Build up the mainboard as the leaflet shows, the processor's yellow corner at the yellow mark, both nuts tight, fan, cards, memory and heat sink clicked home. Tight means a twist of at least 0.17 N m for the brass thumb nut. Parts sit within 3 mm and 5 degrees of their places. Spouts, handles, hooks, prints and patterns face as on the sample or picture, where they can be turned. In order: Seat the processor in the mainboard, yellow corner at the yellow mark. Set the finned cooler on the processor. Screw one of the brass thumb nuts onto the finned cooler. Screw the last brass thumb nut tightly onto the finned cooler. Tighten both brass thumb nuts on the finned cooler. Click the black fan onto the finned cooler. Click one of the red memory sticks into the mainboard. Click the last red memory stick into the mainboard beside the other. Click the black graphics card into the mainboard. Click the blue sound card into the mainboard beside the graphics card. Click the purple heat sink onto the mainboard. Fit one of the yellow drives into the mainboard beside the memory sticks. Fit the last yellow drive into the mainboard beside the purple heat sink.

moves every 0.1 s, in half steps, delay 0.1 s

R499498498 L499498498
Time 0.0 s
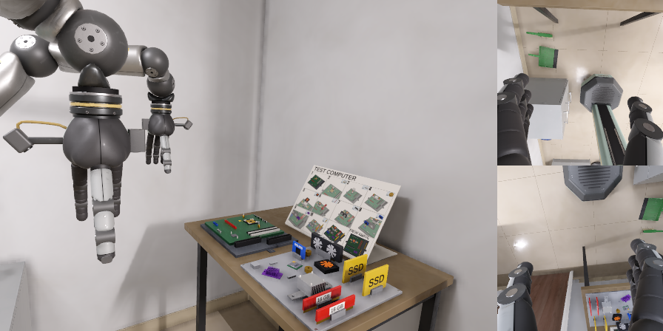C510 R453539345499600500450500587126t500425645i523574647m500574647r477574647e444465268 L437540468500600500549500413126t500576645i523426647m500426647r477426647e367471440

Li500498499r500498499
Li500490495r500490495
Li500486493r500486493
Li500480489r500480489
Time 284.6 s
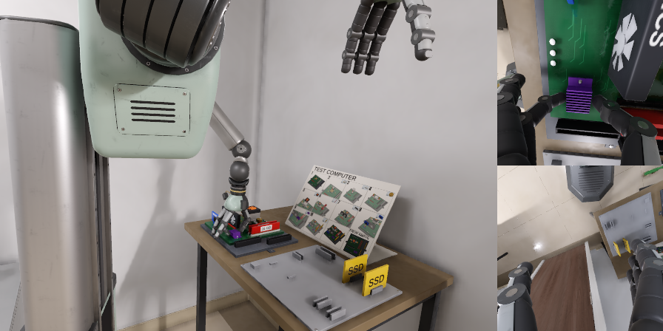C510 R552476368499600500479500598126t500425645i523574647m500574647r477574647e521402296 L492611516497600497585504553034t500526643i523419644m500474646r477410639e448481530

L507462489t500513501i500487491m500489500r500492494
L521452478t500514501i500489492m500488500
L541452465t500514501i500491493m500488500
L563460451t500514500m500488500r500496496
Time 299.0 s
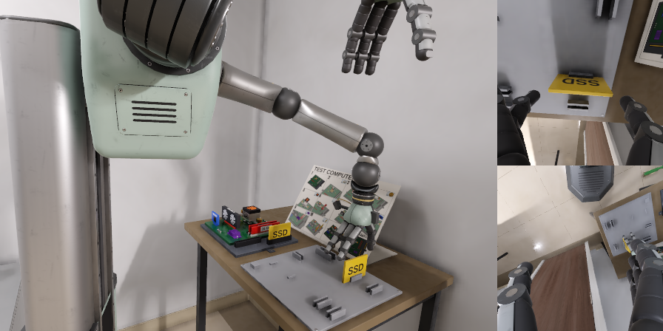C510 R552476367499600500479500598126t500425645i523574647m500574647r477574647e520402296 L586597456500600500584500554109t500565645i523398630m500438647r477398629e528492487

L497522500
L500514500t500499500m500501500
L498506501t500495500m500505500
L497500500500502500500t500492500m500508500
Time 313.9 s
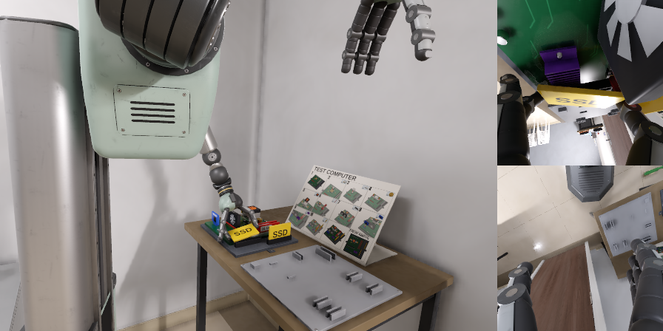C510 R552476368499600500479500598126t500425645i523574647m500574647r477574647e521402296 L499607510543579456587476543095t500558646i523413641m500446647r477412640e439478529

Li500500499
Li500503502r500501500
L496498498i500505503
Li500505503
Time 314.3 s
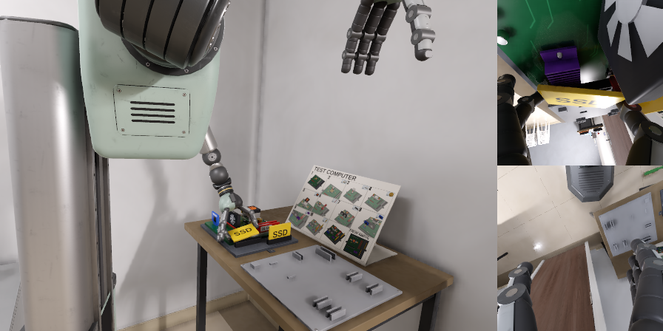C510 R552476368499600500479500598126t500425645i523574647m500574647r477574647e521402296 L499607510543579456587476543095t500558646i523413641m500446647r477416643e439478529

Li500502501r500503501
Li500501500r500504502
Li500501500r500505502
hold
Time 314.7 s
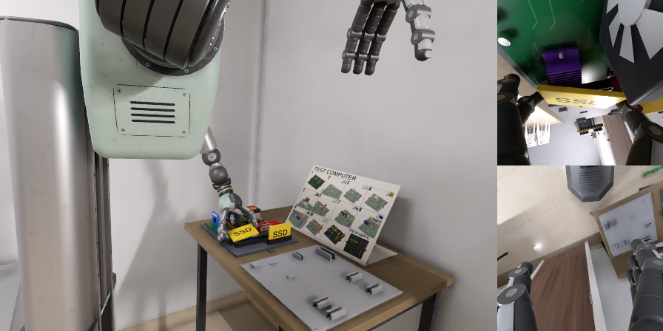C510 R552476368499600500479500598126t500425645i523574647m500574647r477574647e521402296 L499607510543579456587476543095t500558645i523417643m500446647r477419644e439478529

L500492497i500503501r500503501
L499482496i500504502r500502501
L498472494
L499468493
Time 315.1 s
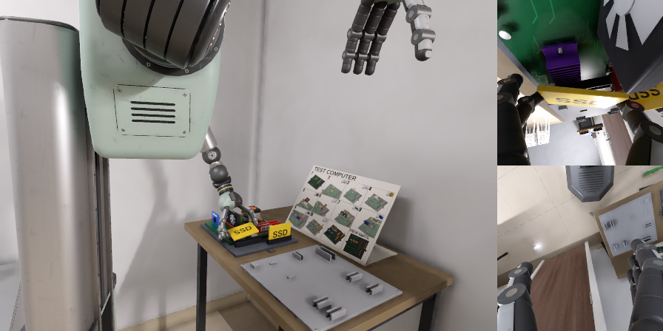C510 R552476368499600500479500598126t500425645i523574647m500574647r477574647e521402296 L499605510543579456587476544095t500559646i523421645m500446647r477422645e436477528

L499468493
L501474494
L502484496
L500494497
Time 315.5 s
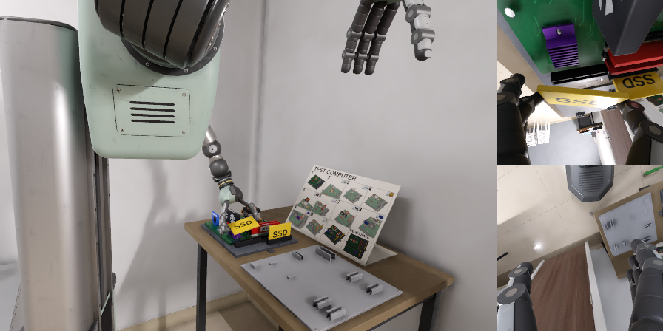C510 R552476368499600500479500598126t500425645i523574647m500574647r477574647e521402296 L499599509543579456587476543095t500559646i523421645m500446647r477422645e432474527

hold
hold
L498498497504498499500
L499498496508494501500
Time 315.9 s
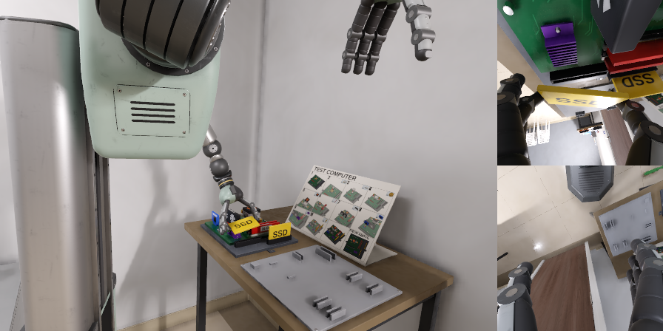C510 R552476368499600500479500598126t500425645i523574647m500574647r477574647e521402296 L499600509544579458587476544095t500559646i523421645m500446647r477423645e432474527

L499496496511492501500
L499496493516490501500
L499498493518490501500
L501498494518490504500
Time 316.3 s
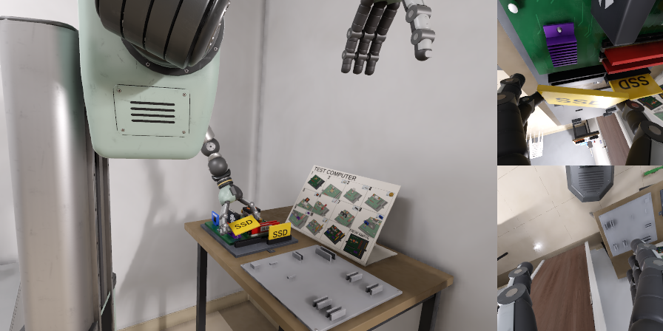C510 R552476368499600500479500598126t500425645i523574647m500574647r477574647e521402296 L499600509545584470584472547095t500559646i523421645m500446647r477423645e429472526

L502496493518490504500
L502496493517490502500
L501498494518490504500
L499498493518490504500
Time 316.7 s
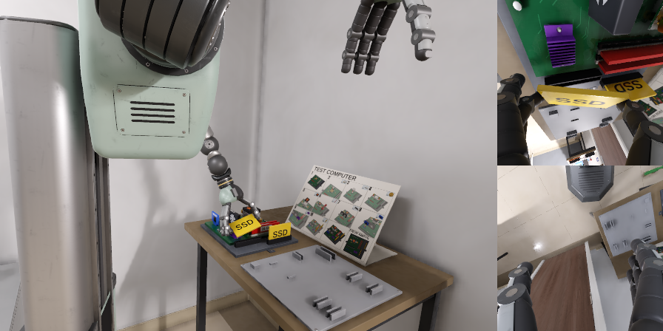C510 R552476368499600500479500598126t500425645i523574647m500574647r477574647e521402296 L500599508544588485581468549095t500559646i523421645m500446647r477423645e428471526

L499498493518490504500
L501498494516492505500
L502498493516492505500
L502498493516492505500
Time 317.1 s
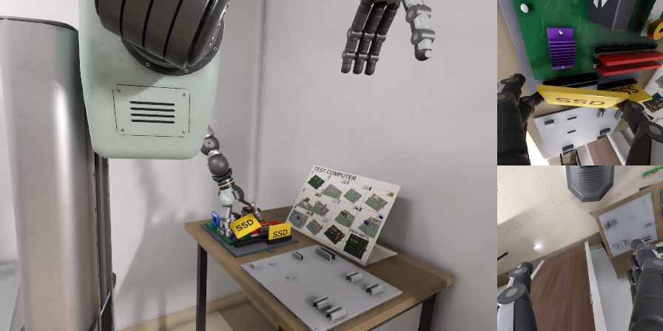C510 R552476368499600500479500598126t500425645i523574647m500574647r477574647e521402296 L501599508542591499579464550095t500559646i523422645m500446647r477423645e429472526

L501498494516492508500
L502498493516492508500
L502498493518492507500
L502498493516492508500
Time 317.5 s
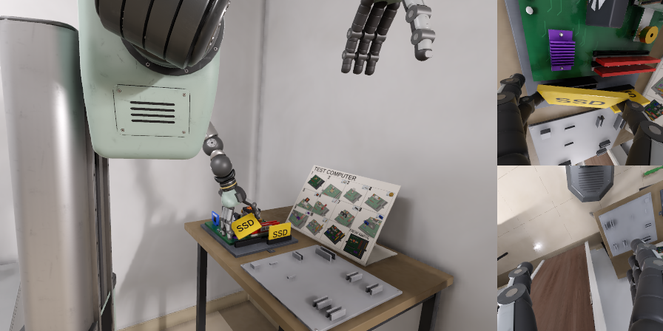C510 R552476368499600500479500598126t500425645i523574647m500574647r477574647e521402296 L501600507537592513578462550095t500559646i523422645m500446647r477423645e433474528

L501498494516492508500
L502498493516492508500
L501500494515492509500
L502498493513494510500
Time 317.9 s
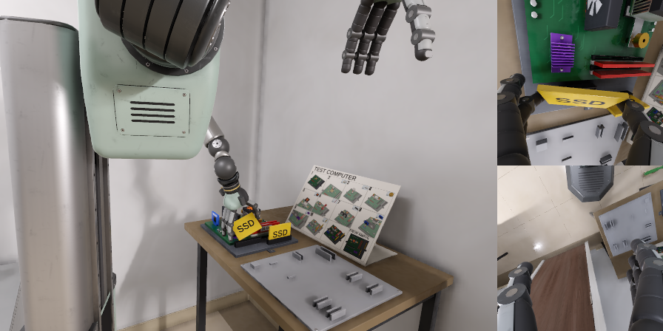C510 R552476368499600500479500598126t500425645i523574647m500574647r477574647e521402296 L501600507530592525577461550095t500559646i523422645m500446647r477423645e440478529

L501498492513494510500
L502498493515494509500
L502500493514494512500
L501500494514494512500
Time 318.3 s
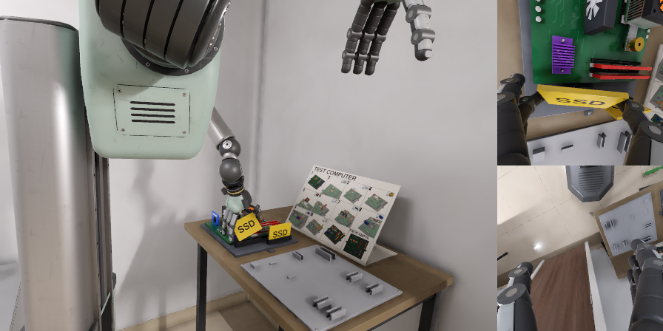C510 R552476368499600500479500598126t500425645i523574647m500574647r477574647e521402296 L502600506521591535578462550095t500559646i523422645m500446647r477423645e450483530

L502500496514494512500
L502498496514494512500
L502498496511494511500
L502500496511494511500
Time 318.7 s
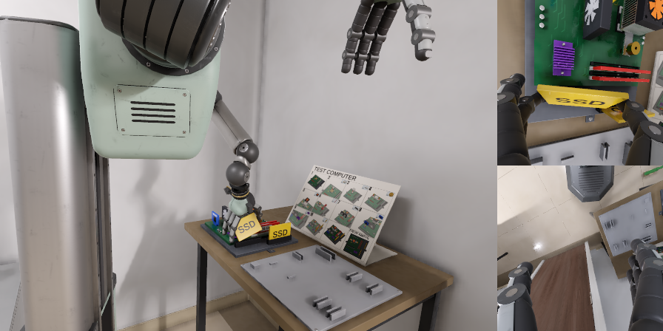C510 R552476368499600500479500598126t500425645i523574647m500574647r477574647e521402296 L503600505513589544579464549095t500559646i523422645m500446647r477423645e466490528

L501500492511494514500e596528474
L502500493511494514500e608512467
L503500490511494514500e617494462
L502498496511496514500e619480451
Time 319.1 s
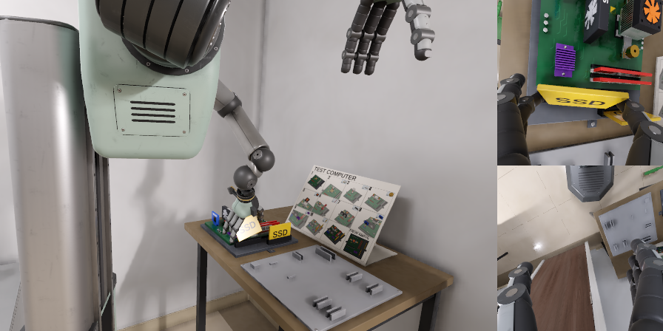C510 R552476368499600500479500598126t500425645i523574647m500574647r477574647e520402296 L503600504502586551581468550095t500559646i523422645m500446647r477423645e487493522

L501496502511496514500e598478454
L501496502511494514500e577490456
L500498497509494515500e565496457
L501500494508496514500e557498459
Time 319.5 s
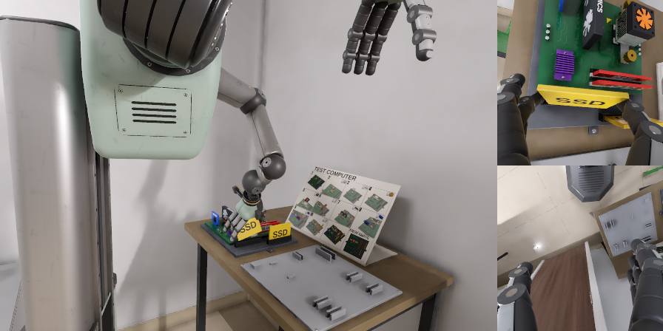C510 R552476367499600500479500598126t500425645i523574647m500574647r477574647e520402296 L504600504492581558582473550095t500559646i523422645m500446647r477423645e505490512

L502500496508496514500e551498461
L502498496507496515500e542500462
L502498496507496515500e535500467
L502498496507496515500e533502467
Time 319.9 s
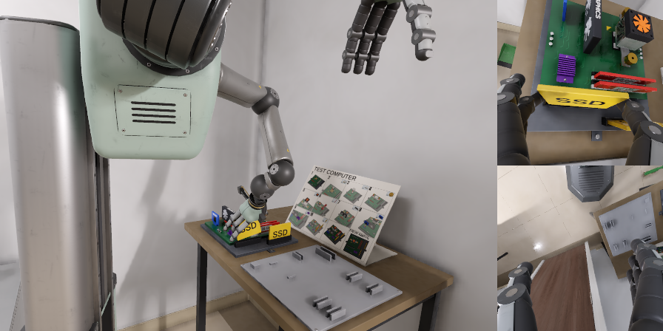C510 R552476367499600500479500598126t500425645i523574647m500574647r477574647e520402296 L505600504481577562584479551095t500559646i523422645m500446647r477423645e515489504

L502500496504496515500e528504468
L502500496504496515500
L502500496504498515500e524504472
L502500496504498515500
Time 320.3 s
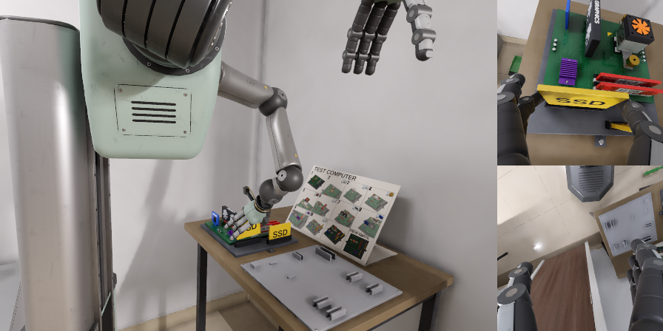C510 R552476367499600500479500598126t500425645i523574647m500574647r477574647e520402296 L505600503471572563584488553095t500559646i523422645m500446647r477423645e520490498

L502500496501498512500e517502479
L500500497501498507500
L500500497501498507500
L499502498501498507500
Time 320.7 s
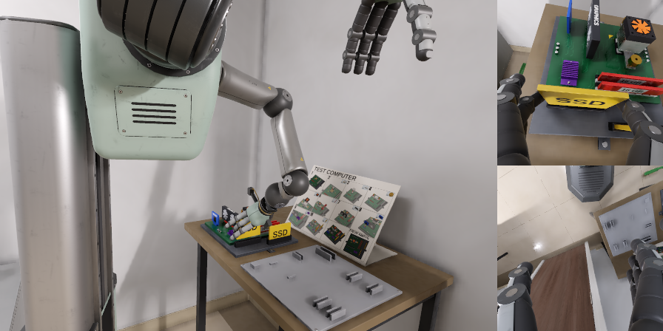C510 R552476367499600500479500598126t500425645i523574647m500574647r477574647e520402296 L506600503465569564584493554095t500559646i523422645m500446647r477423645e523491495

L499506498501498504500e511502484
L499508498500500503500e514502479
Le511500484
L499500498500500500500
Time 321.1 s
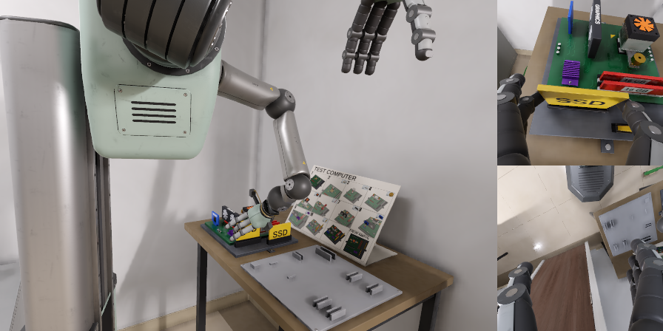C510 R552476367499600500479500598126t500425645i523574647m500574647r477574647e520402296 L506602503463568564584496554095t500559646i523422645m500446647r477423645e525491492

hold
hold
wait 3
L499500498502500499500
L497500500503502498500
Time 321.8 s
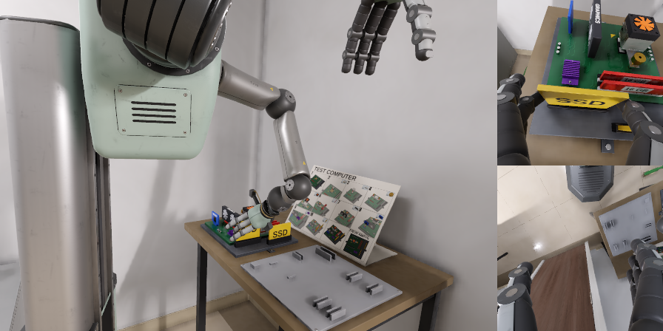C510 R552476367499600500479500598126t500425645i523574647m500574647r477574647e520402296 L506602503463567564584495554095t500559646i523422645m500446647r477423645e525492492

L497500500
L499502498
L499506498
L497508500
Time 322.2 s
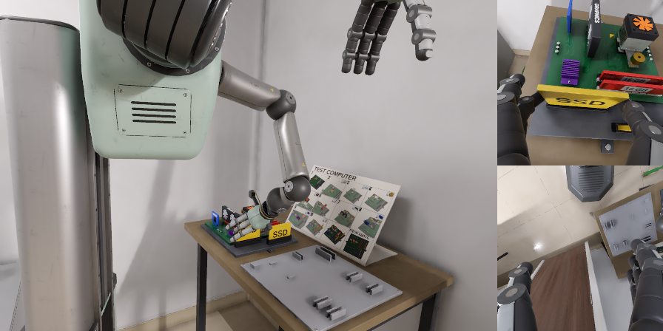C510 R552476367499600500479500598126t500425645i523574647m500574647r477574647e520402296 L506603503464567565584494553095t500559646i523422645m500446647r477423645e525493491

L497508500
L499508498
L499508498
L498508501
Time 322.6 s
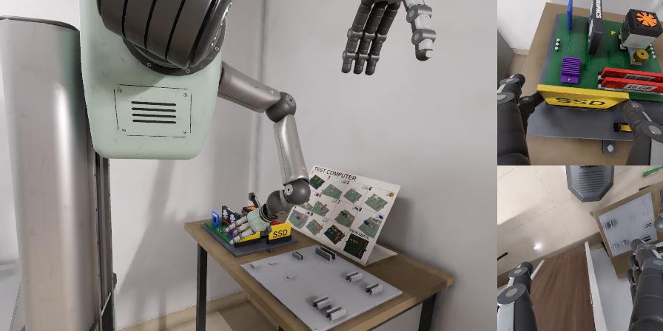C510 R552476367499600500479500598126t500425645i523574647m500574647r477574647e520402296 L506605503464567565584494553095t500559646i523422645m500446647r477423645e525494490

L498508501
L499508498
L499508498
L497508500
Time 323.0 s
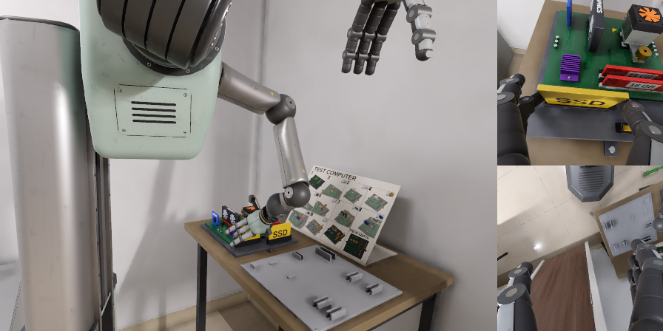C510 R552476367499600500479500598126t500425645i523574647m500574647r477574647e520402296 L506607503464567565584494553095t500559646i523422645m500446647r477423645e525496490

L497506500
L499504498499500498500
L497498500500500500500
L497498500500500500500
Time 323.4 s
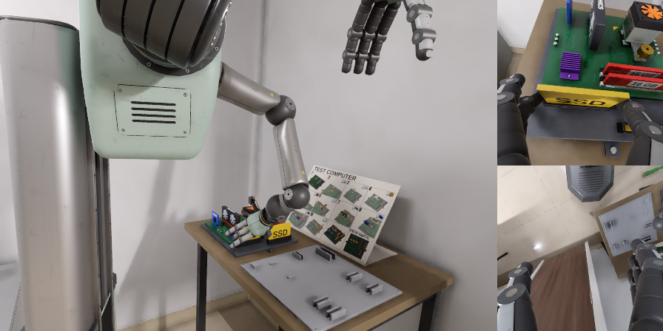C510 R552476367499600500479500598126t500425645i523574647m500574647r477574647e520402296 L506608503464567565584494553095t500559646i523422645m500446647r477423645e525497489

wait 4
Lt500492501m500511501
Lt500499500m500502500
Lt500501500m500499500
hold
Lt500501500m500499500
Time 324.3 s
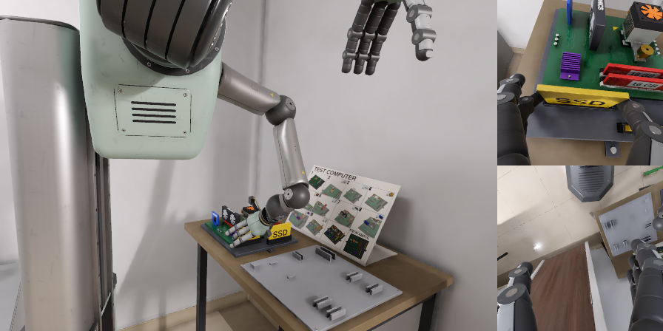C510 R552476367499600500479500598126t500425645i523574647m500574647r477574647e520402296 L506608503464567565584494553099t500560645i523422645m500444646r477423645e525497489

Lt500501500
Lt500504501m500496500
Lt500510500i500489494m500490500r500489494
Lt500510500i500486492m500489500r500484491
Li500485491r500481489
